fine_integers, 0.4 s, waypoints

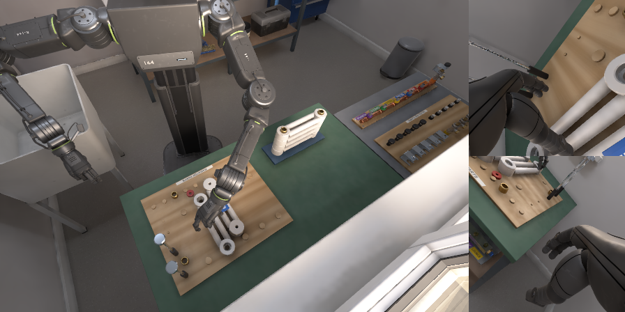R 410 -327 910, 0 0 -100, 85 52 0, 54, tips 12 6 104, 20 73 106, 5 72 105, -9 34 56, -18 33 50. L 642 60 862, 20 7 -98, -35 93 -1, 80, tips 13 7 104, 20 -86 105, 5 -86 106, -8 -34 56, -18 -33 49. Base. Camera 887 80 1642, -53 13 -84, 20 98 2
40965,-32689,91043,15338,27411,61,5406,1234,578,10446,1982,7263,10563,529,7226,10516,-873,3400,5567,-1827,3265,5021,64177,6022,86233,-5299,28855,478,8021,1257,700,10431,1994,-8581,10503,523,-8581,10552,-842,-3376,5557,-1827,-3348,4933,0,0,0

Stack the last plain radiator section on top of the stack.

40984,-32675,91041,15335,27416,64,5410,1242,644,10445,1979,7281,10562,526,7244,10518,-877,3408,5572,-1803,3261,5025,64103,5729,82283,-5172,28887,480,8009,1261,675,10383,1977,-8493,10489,519,-8577,10557,-858,-3330,5521,-1804,-3349,4913,-1,-12,-6
